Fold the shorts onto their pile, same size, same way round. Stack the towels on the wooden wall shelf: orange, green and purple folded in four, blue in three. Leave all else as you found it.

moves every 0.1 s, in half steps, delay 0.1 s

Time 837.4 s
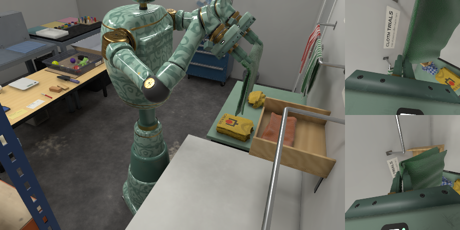C536 R568586446574558464448582525006e487602427 L589586491574557464449582525005e569583575

R539530529 L541532528
R540534526 L540534526
R540534523 L540534523
R540536519 L540536519
R538538515 L539540517501498502500
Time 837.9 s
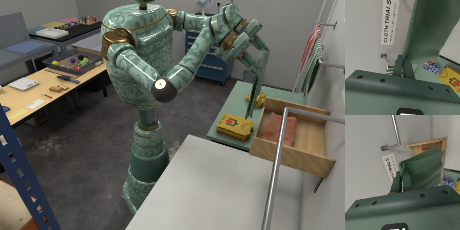C536 R580596454573558464448582525006e495607435 L601596498574557464449582525005e571592585

R538540511 L537542514
R539540508 L538542511500500500500
R537542505 L538542506
R535544501499498498500 L538542502
R535546497 L536544499
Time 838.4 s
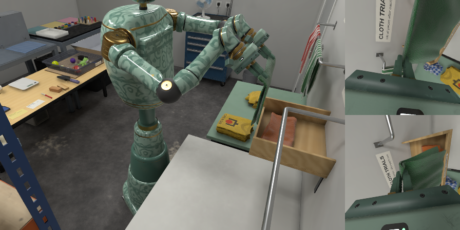C536 R589606456573558464448582525006e497610439 L611606501574557464448582525005e571598589

R533544493 L532544496
R526536493 L526536497
R518524495 L519526497
R508512498 L508514498
hold
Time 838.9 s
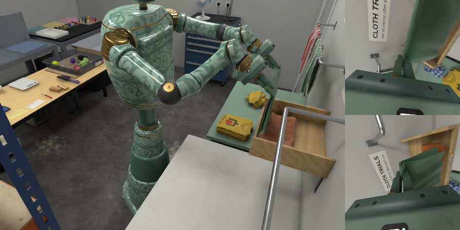C536 R597616455574557464448582525006e498613441 L619616500574557464448582525005e570602589

L498498501
R497498499
hold
hold
hold
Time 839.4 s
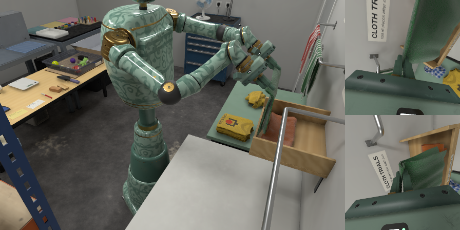C536 R597617455574557464448582524006e498613441 L619617500574557464448582525005e570603589

R497498499
hold
hold
hold
hold
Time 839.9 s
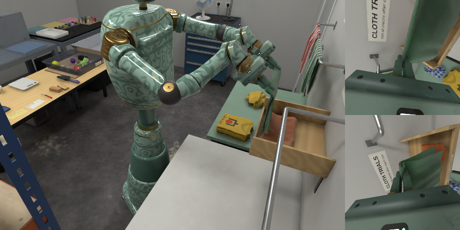C536 R597617455574557464448582525006e498613441 L619617500574557464448582525005e570603589

hold
hold
hold
hold
hold
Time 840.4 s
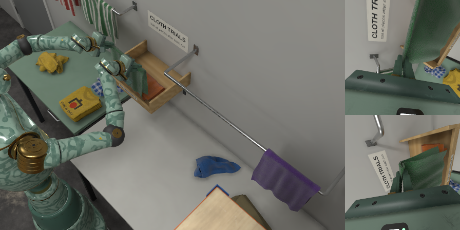C554 R465797538559557557459582460006e443794440 L430797574559557557459582460005e329783559

hold
hold
hold
hold
hold
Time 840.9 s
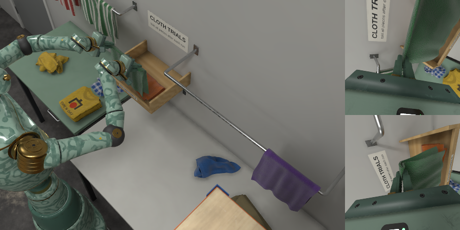C554 R465797538559557557459582460006e443794440 L430797574559557557459582460005e329783559

hold
R502504501 L502504501
R506508505 L505508504
R511514509 L508514509
R513518509 L511518512
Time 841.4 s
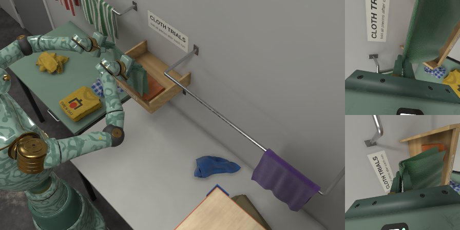C554 R465799539559557557459582460006e443794440 L431799575559557557459582460005e329784559

R514520512 L514520512
R514520512 L514520512
R514520512502502501500 L512520513
R514520512 L512522513
R514520512500500500500 L512520513
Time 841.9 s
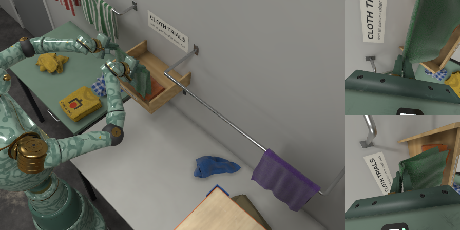C554 R469804543559558557458582460006e442795441 L434804578559557557459582460005e331785558

R514518512 L512520513
R514518512 L512520513
R515518510 L512520513
R516518512 L512520513
R515520513 L512520513
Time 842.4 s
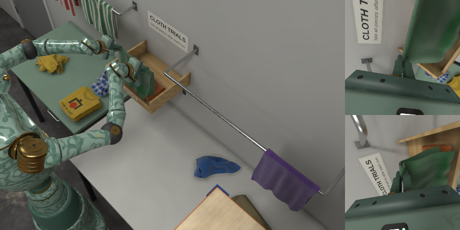C554 R473810546559558557458582460006e441795443 L438810582559557557459582460005e334787556

R515518513 L512520513
R514518512 L512518513
R515518510 L512520513
R515518510 L512520513
R515518513 L512520513
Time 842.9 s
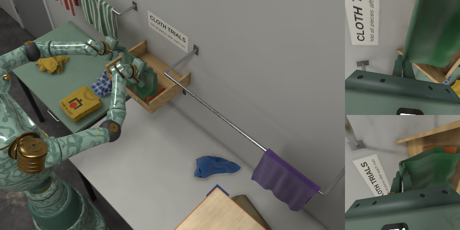C554 R477815550559558557458582460006e439795446 L442815586559557557459582460005e337788553

R515518513 L511520515
R515520513 L511520515
R515520513 L511518515
R516518512 L512518513
R515518510 L514520515
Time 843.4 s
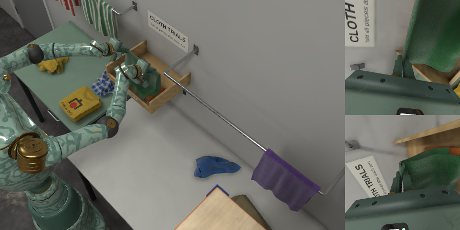C554 R480821554558558557458582460006e436794450 L446821590559557557459582460005e341789550

R516518512 L514520515
R516516512 L512518513
R513512509 L509514511
R509510505 L505510510
hold
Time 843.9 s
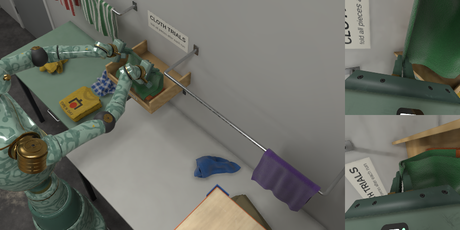C554 R484826557558558557458582460006e432792456 L450826593559557557459582460005e346789546

L499500502
hold
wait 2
R501500498
R504504501 L500502503499498502500
R509508505 L505508507
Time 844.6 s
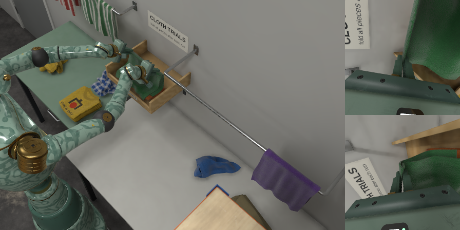C554 R484826558558558557458582460006e432792456 L450826593559557557459582460005e347789545

R509514505501502498500 L506516508
R506520502 L502524504500500503500
R495524493 L493524496
R486522485 L484520488
R481520479 L480518483
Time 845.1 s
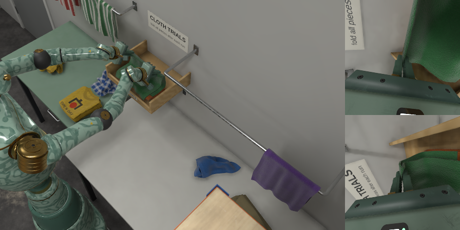C554 R485831558559557557459582461006e429792458 L450831594558558557458581460005e350790542

R479520479 L479518482500498500500
R480522480 L480520483
R483522480 L482520484
R482522481 L482522484
R482522481 L482520484
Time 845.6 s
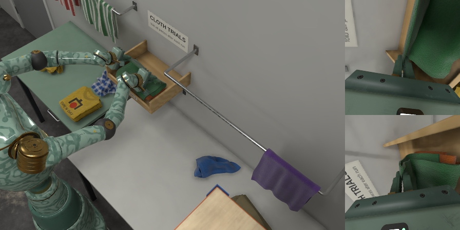C554 R480836553559557557459582461006e432799451 L446836589558558557459582460005e343795546

R482524481 L482522484
R482524481497500500500 L483522486
R483524483 L483524486
R485526484 L485524487
R486526485 L486526485e487510502
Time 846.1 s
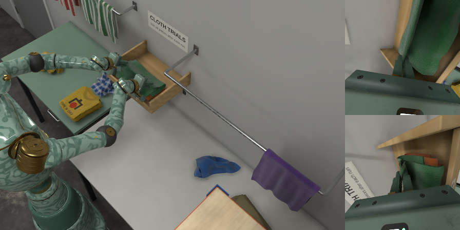C554 R476843549559557556459582460006e433805446 L442842585558558557459582460005e339800547

R486528485 L486526488
R488528487 L488526490
R489528488e502510489 L488526490
R492522491e502506491 L491522492
R494514495 L494514495
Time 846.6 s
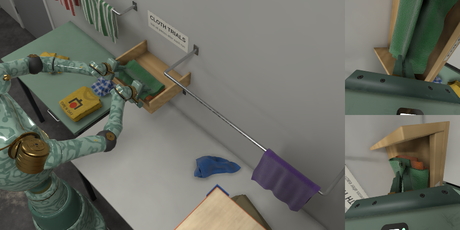C554 R472850546559557556459582460006e433809443 L439850583558558557459581459005e336803547

R497506497 L497508497
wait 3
R500500497
L498500499
R498502499 L498502499
R498504499 L498504499
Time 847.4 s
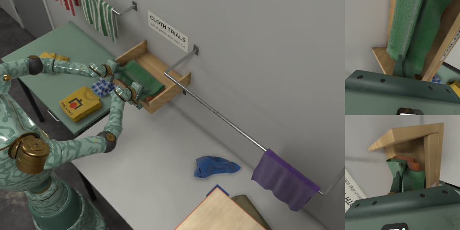C554 R472852546559557556459582460006e433810442 L438851582558558557459581459005e335804547

R497506497 L498504499
L497504497
R500504497502498501500 L497504497500502500500
R498506499 L497504497
R497506497 L498506499500500500500
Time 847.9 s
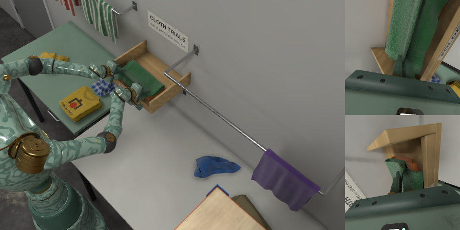C554 R472853545559557557459582460006e432811442 L438853582558558557458582460005e335805547

R497504497 L497506500
R500504497 L498504499
R500504497 L498504499
R498506499 L498504499
R498506499 L497506497
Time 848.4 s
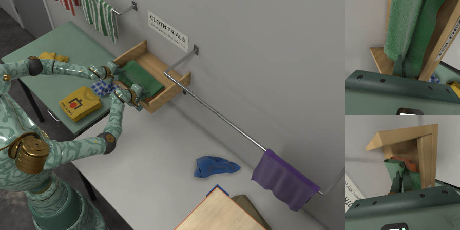C554 R471854545559557557459582460006e432811441 L438854581558558557459582460005e335806546

R498504499 L496504499500500500500
R500500500 L500500500
R500498500 L500498500
hold
hold
